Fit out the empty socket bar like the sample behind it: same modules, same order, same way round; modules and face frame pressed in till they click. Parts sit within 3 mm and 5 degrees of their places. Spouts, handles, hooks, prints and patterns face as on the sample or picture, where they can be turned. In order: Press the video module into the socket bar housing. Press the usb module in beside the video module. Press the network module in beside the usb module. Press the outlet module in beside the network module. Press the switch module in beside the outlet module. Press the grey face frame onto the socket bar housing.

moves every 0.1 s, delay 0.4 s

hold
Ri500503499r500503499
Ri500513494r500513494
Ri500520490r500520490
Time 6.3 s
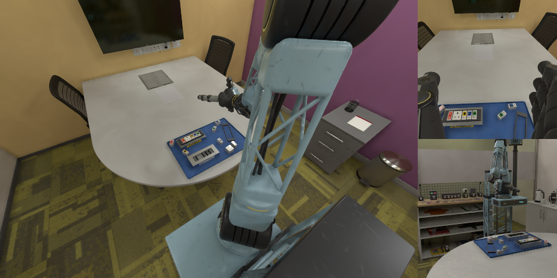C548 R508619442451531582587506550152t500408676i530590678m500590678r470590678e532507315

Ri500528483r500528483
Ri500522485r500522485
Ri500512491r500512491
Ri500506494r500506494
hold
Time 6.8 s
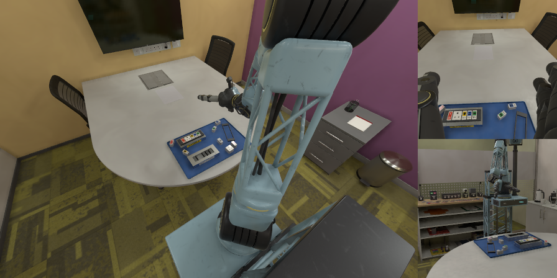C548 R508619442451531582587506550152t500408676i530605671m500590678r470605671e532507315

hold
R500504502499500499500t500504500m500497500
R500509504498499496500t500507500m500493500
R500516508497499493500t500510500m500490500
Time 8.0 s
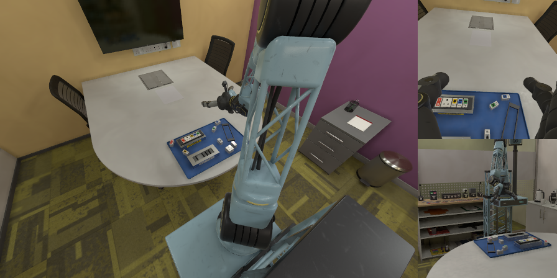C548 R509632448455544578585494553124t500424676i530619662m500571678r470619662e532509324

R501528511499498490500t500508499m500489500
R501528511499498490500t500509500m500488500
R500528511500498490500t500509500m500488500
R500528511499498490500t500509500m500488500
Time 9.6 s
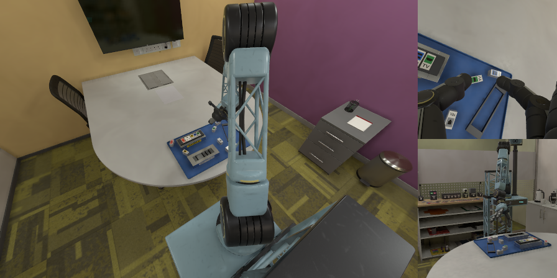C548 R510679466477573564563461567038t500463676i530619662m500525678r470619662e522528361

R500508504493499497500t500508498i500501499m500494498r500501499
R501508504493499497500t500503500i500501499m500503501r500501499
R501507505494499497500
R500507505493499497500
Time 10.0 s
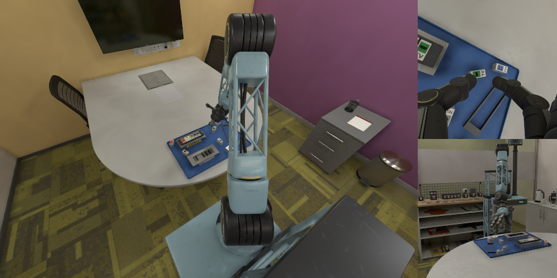C548 R510687469484582554557463573026t500470676i530623659m500520677r470623659e524534368

R499511506490498497500e551527515
R501513508487498496500e551535519
R500515507485497496500m500501500e540538521
R499516509483497495500e526541525
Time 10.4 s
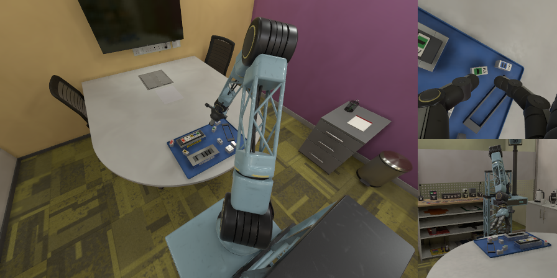C548 R510690470487587547555467577024t500474675i530623659m500521678r470623659e539538371

R499521511480496494500
R499524512479496493500
R499522509483496494500
R499515506488497496500
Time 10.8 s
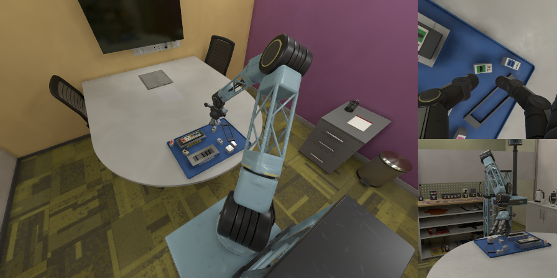C548 R510696473491595529550479584027t500473676i530623659m500524678r470623659e557550378

R500507502
R501503501
hold
R500499500500500500500
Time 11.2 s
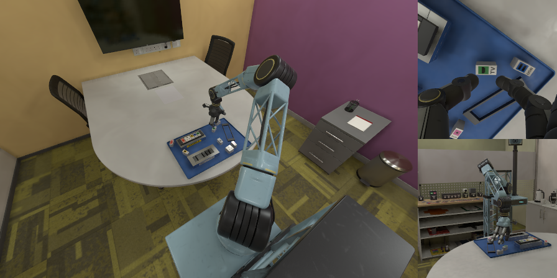C549 R510705477499600503545498589028t500473676i530623659m500525678r470623659e559570391

hold
R500500500
R500502500
R500508501
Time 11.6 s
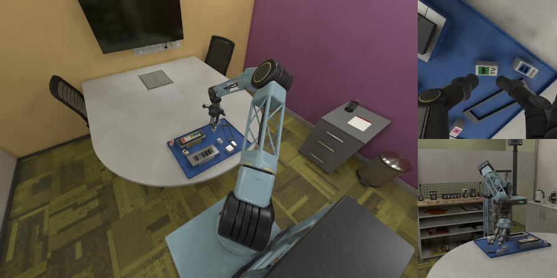C548 R510706477500600500544500590028t500473676i530623659m500525678r470623659e558574394

R499513502
R499514502
R499511501
R499508500
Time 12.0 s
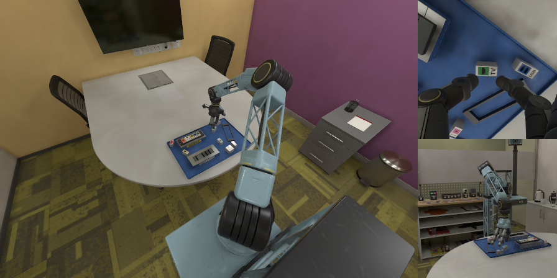C548 R510707477500600500544500590028t500473676i530623659m500525678r470623659e558574394

R499505500
hold
hold
R500500499
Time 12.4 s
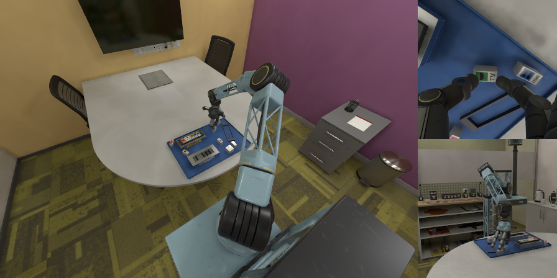C548 R510712478500600500544500590028t500473676i530623659m500525678r470623659e558578395

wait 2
R500501500
R500503500
R500504500
R500500500
hold
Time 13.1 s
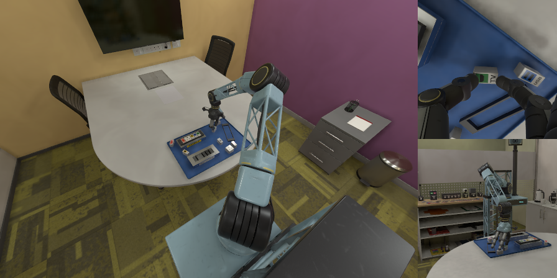C548 R510713478500600500544500590028t500473676i530623659m500525678r470623659e558578396

hold
hold
R500500500t500499501
hold
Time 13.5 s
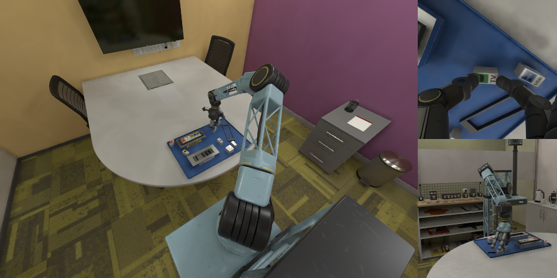C548 R510713478499600500544501590028t500474676i530623659m500525678r470623659e558579396

Rt500502501m500497500
Rt500506500m500493500
Rm500494500
Rt500506500m500494500
Rt500501500m500498500
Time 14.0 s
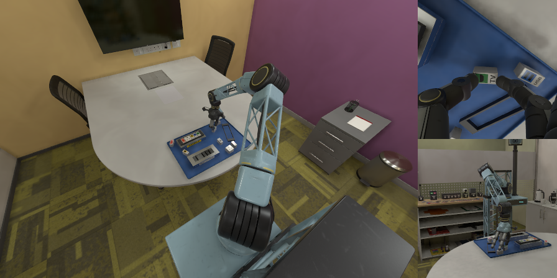C548 R510713478499600500544500590028t500473676i530623659m500525678r470623659e558579396

Rt500510496i500500499m500485494r500500499
Rt500521490i500497502m500468484r500497502
Rt500532484i500494505m500454473r500494505
Ri500493505m500454472r500493505
Ri500495504r500495504
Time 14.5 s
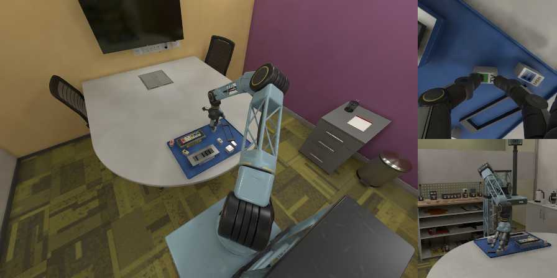C548 R510713478500600500544500590020t500477677i530623659m500520679r470623659e558578396

Ri500496503r500496503
Ri500499501r500499501
hold
R500496498501501500500
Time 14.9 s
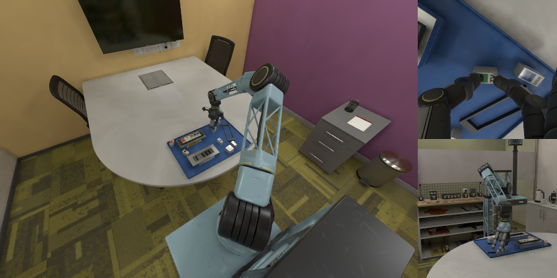C548 R510713478500600500544500590020t500476676i530611668m500520679r470611668e558578396

R499486495503504500500
R499475489506509501500
R498472480509517502500
R498474473511523503500
R498480471511525504500e481447469
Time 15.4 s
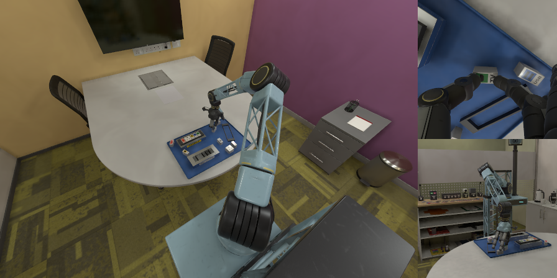C549 R510712477500600501545499589020t500477676i530609670m500520679r470609670e558578395

R498487472511525506500e473452472
R498493473511526507500i500499501r500499501e464457474
R497496475509524507500e462465478
R497498478507521507500e463474483
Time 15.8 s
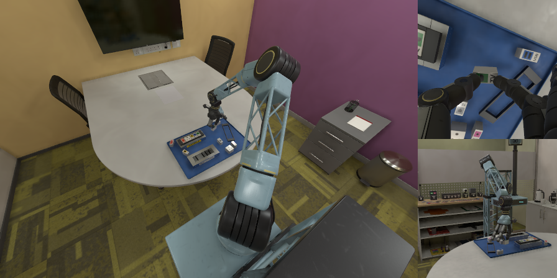C548 R509702469499599514566490575020t500477676i530609670m500520679r470609670e557561387

R499500481505518506500e464480486
R499500481504518506500e462483487
R497500476503522508500e461484486
R497499469500529510500
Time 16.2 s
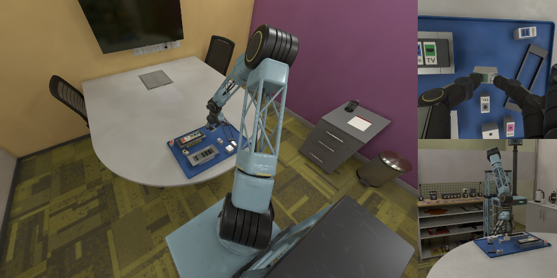C548 R508699460497596528586488549020t500477676i530608670m500520679r470608670e543543376

R497499464495535511500
R497499463489538511500
R497500463485538509500
R497501463482538508500e534502500
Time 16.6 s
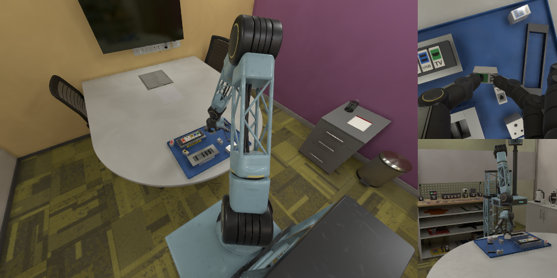C548 R507699450496593536598498518020t500477676i530606672m500520679r470606672e528536370

R494500463482538506500e536505502
R496500463483539504500e532506503
R497501467486534502500e524505503
R496502473490526500500e517505503
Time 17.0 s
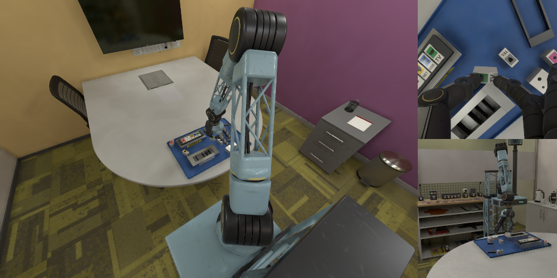C548 R506699435498597523593510465020t500477676i530606672m500520679r470606672e527532365

R498502482494517500500e511504502
R499502491e506502502
R500502497499502500500e503502502
R499501500e501501501
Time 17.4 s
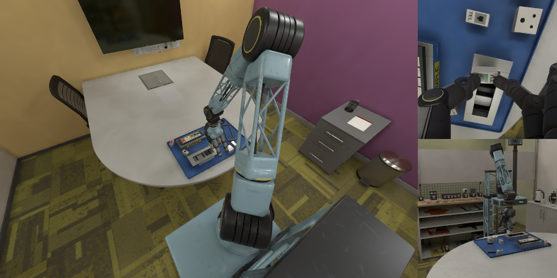C548 R505699420500600503563503423020t500477676i530606672m500520679r470606672e538533366

Re501501500
hold
hold
R499503502500500501500
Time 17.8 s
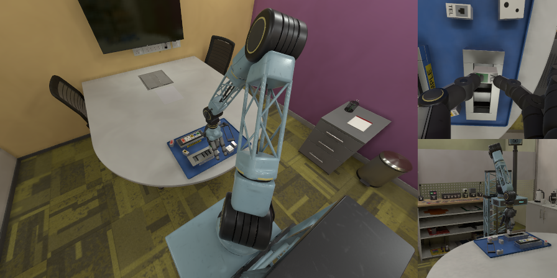C548 R505700417501600500554500416020t500477676i530606672m500520679r470606672e541533366

R498506503500501501500
R498508503
R498508501
R499507500
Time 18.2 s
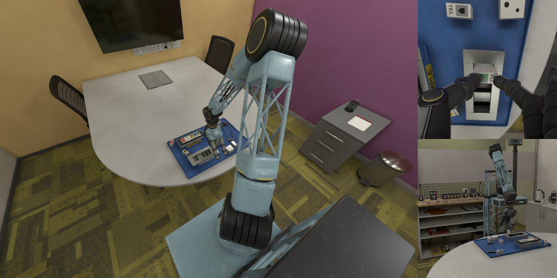C548 R504700417501600500555499416020t500477676i530606672m500520679r470606672e541534366

R500506500
R500505500
R500504500
hold
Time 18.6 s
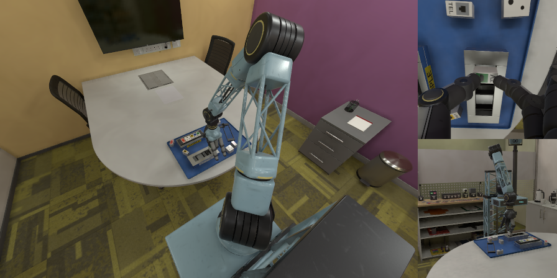C548 R504703418500600500554500416020t500477676i530606672m500520679r470606672e541536369

hold
hold
R500503500
R500506500
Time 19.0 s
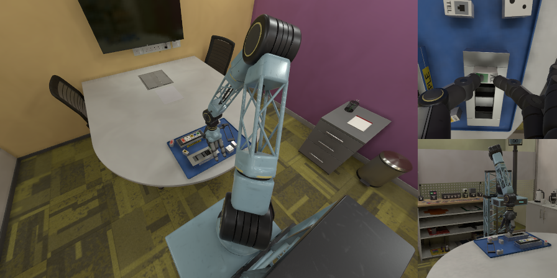C548 R504705418500600500554500416020t500477676i530606672m500520679r470606672e540537370

R500509500
R500510500
R500512500
R500511499
R500514500
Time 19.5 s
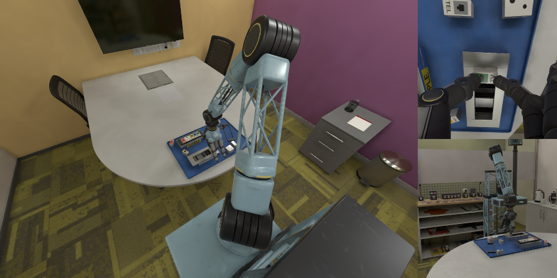C548 R504706418500600500554500416020t500477676i530606672m500520679r470606672e540537371

R500516500
R500514500
hold
hold
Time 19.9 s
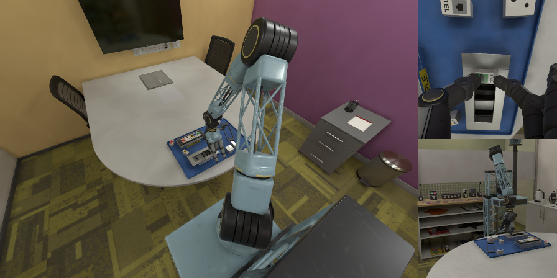C548 R504707418500600500554500416020t500477676i530606672m500520679r470606672e539539373

R500507500t500529486i500504497m500458476r500504497
R500502500t500517493i500510493m500474488r500510493
R500499500t500502498i500517487m500496497r500517487
R500496500501500500500t500496500m500504500
R501490505503497500500i500509492m500505500r500509492
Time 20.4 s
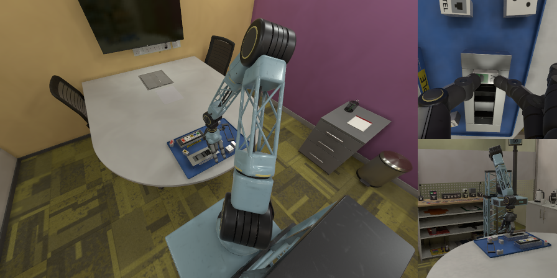C548 R503709418500600500554500416020t500477676i530606672m500521678r470606672e539539373

R502485512505493500500t500496500i500505495r500505495
R506487527510483500500t500498500m500502500
R508491541514475499500e499496497
R510496547516471497500e489498500
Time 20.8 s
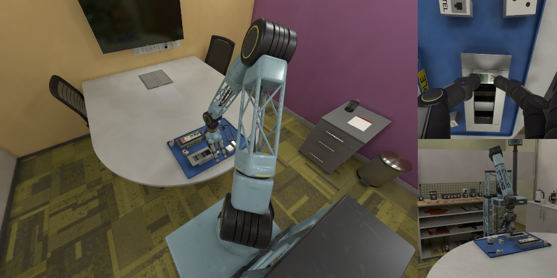C548 R504708418500600500554500416021t500476676i530620662m500521678r470620662e539539372

R509499546517471495500
R509500547517469493500
R510499551515467491500
R510500547510471490500
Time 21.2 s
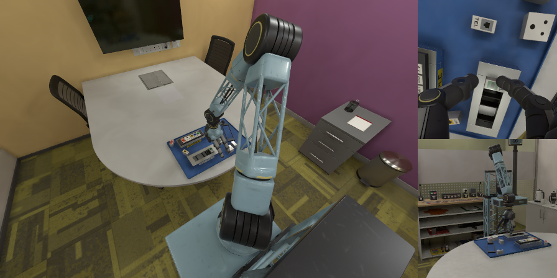C548 R506703428499599512571510430028t500473676i530624657m500525678r470624657e540536369

R508501535505480492500
R505500524501486495500e521512510
R504499519499489495500
R504500519498489495500
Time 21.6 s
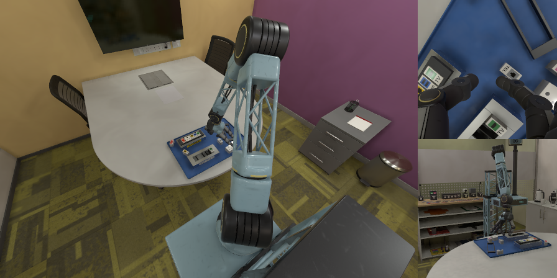C548 R509703445497595531592514463028t500473676i530624657m500525678r470624657e533538372

R503501519498489496500
R504500521497489496500
R505501525495486495500
R505502528492483495500
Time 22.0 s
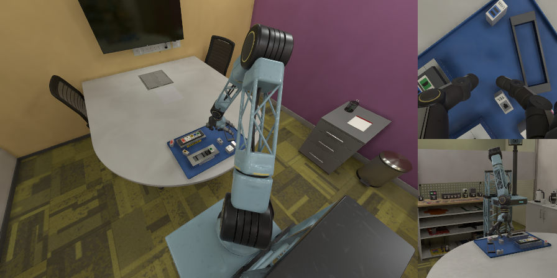C548 R512703460498594535600505493028t500473676i530624657m500525678r470624657e541543376

R506503530491482495500
R506503532491481495500
R505503536490479496500
R507504539488477496500
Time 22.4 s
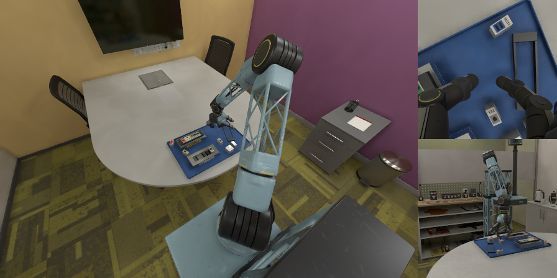C548 R513703468499596529599498511028t500473676i530624657m500525678r470624657e553552381

R508505539488477497500
R505505535490480498500
R504504528493485499500
R503502515497491499500
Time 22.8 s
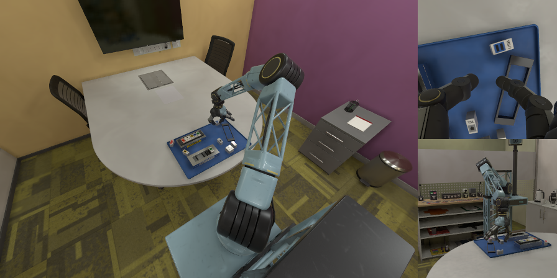C548 R515704481500599516592494538028t500473676i530624657m500525678r470624657e564570390

hold
hold
hold
R499507501
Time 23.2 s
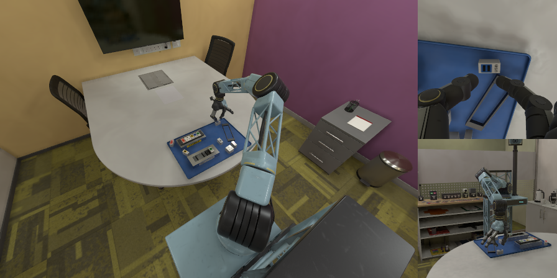C548 R518706495500600500578500562028t500473676i530624657m500525678r470624657e562590399

R499513502
R499516502
R499512501
R499508499
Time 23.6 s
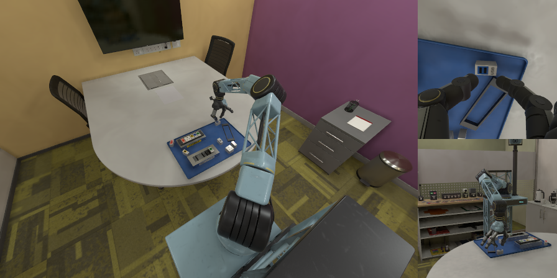C548 R518706496501600500576500565028t500473676i530624657m500525678r470624657e562592400

R499506499
R500503500
hold
hold
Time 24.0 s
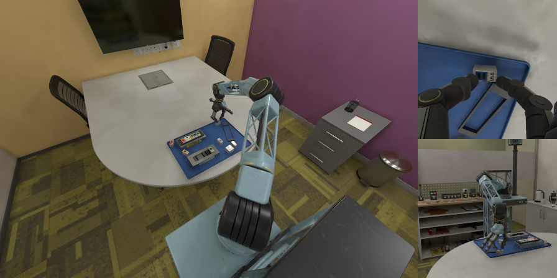C548 R518711497501600500576499565028t500473676i530624657m500525678r470624657e561595401

hold
Rt500503500m500497500
Rt500507500m500493500
Rt500510500m500490500
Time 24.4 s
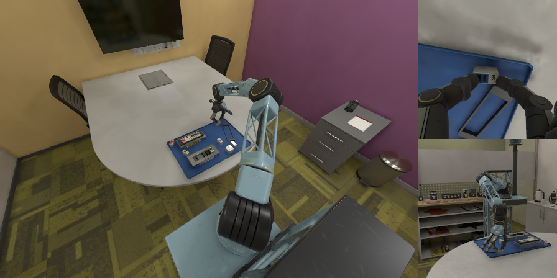C548 R518713497501600500576499565028t500473676i530624657m500525678r470624657e561596401

Rt500504499i500499501m500495498r500499501
R500500500t500512495i500496504m500481492r500496504
Rt500523489i500494505m500465481r500494505
Rt500530485i500492506m500456474r500492506
Ri500492506r500492506
Ri500492506r500492506
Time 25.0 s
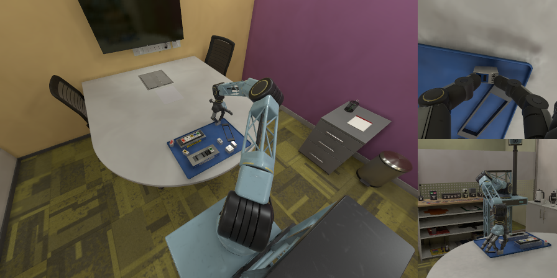C548 R518713497501600500576499565020t500477677i530624657m500521679r470624657e561596401

Ri500492505r500492505
Ri500492505r500492505
Ri500492505r500492505
Ri500492505r500492505
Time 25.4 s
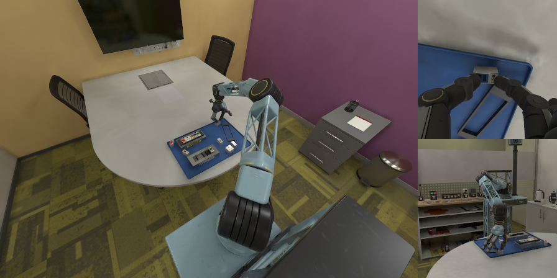C548 R518713497501600500576499565020t500477676i530616663m500521678r470616663e561596401

R499493496502502500500i500492505r500492505
R498481490505505501500i500491504r500491504
R496472482508510501500
R494472472510515502500i500495502r500495502
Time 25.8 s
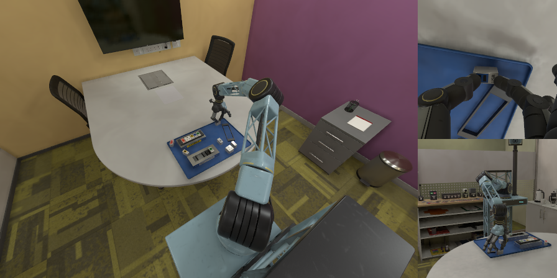C548 R518713497501600500576499565020t500477676i530607670m500521678r470607670e561596401

R491476466511518503500
R491480463511519504500
R492485464511519505500
R492490465510520506500
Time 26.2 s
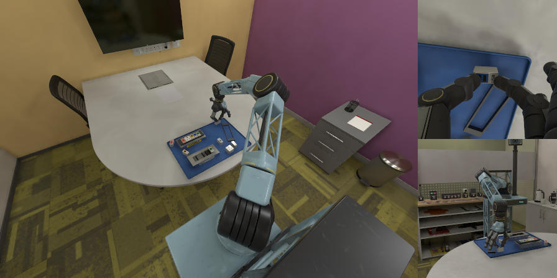C548 R517707493500600506581496559020t500477676i530596675m500521678r470596675e564586397

R492492465509520507500
R491494465507519507500
R492498466505519507500
R492500467503519508500
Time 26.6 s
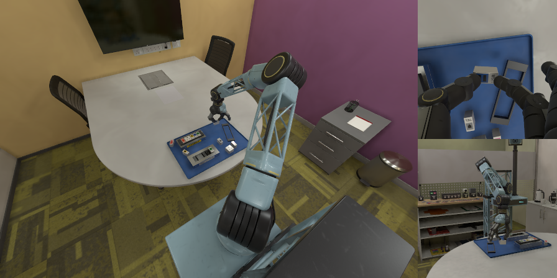C548 R514699480499597523593493535020t500477676i530595676m500521678r470595676e564563386

R491500465501520508500
R489499455497525509500
R486499447491531510500
R485501442484535509500
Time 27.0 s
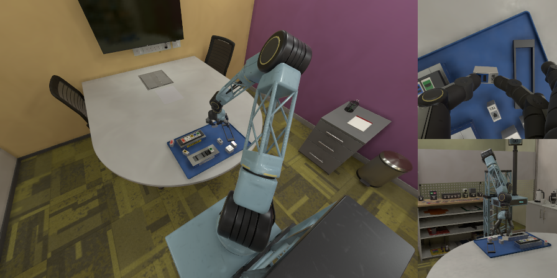C548 R510696466497594534600500508020t500477676i530595676m500521678r470595676e553546376

R485502442479536507500
R484504442478535505500
R484505444481533503500
R487507453486527501500
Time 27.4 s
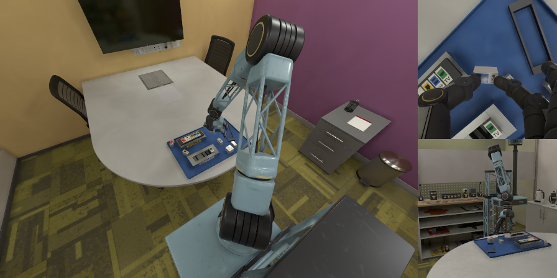C548 R506696448497595532595512473020t500477676i530595676m500521678r470595676e542536369

R491507465490520500500
R495506480494511500500
R498504493
hold
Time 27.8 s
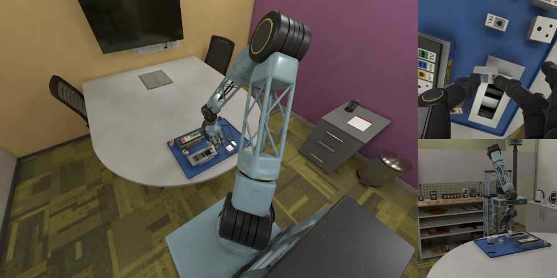C548 R500698424499600508569506428020t500477676i530595676m500521678r470595676e543535367

R499501500
hold
R500500500
hold
